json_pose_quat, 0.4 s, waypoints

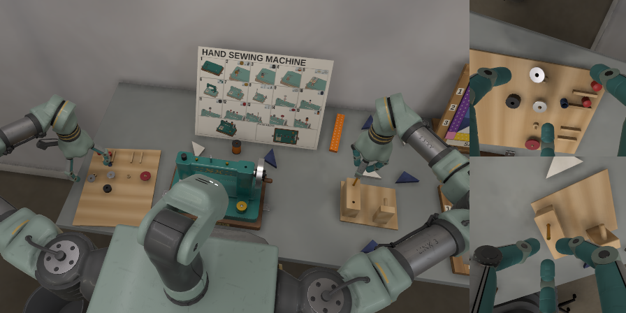R 486 -374 158, 0 0 -100, -82 -57 0, 22, tips 0 -19 146, 17 10 146, -16 9 146. L 437 437 73, 0 0 -100, 69 73 0, 97, tips 0 61 147, 47 -27 147, -47 -27 147. Base. Camera -129 -91 1047, 56 7 -83, 14 -99 1
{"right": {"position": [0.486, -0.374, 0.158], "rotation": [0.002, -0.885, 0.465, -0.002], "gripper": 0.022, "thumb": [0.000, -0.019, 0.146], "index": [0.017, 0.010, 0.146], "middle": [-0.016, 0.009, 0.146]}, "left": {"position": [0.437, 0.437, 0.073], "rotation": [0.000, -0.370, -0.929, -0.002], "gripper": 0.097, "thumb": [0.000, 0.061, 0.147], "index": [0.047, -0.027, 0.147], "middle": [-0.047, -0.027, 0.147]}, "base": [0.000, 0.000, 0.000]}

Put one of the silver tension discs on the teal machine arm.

{"right": {"index": [0.016, 0.010, 0.146], "middle": [-0.015, 0.009, 0.146]}, "left": {"position": [0.432, 0.435, 0.069], "rotation": [0.001, -0.392, -0.920, -0.002], "gripper": 0.067, "thumb": [0.000, 0.048, 0.147], "index": [0.031, -0.018, 0.137], "middle": [-0.031, -0.018, 0.137]}}
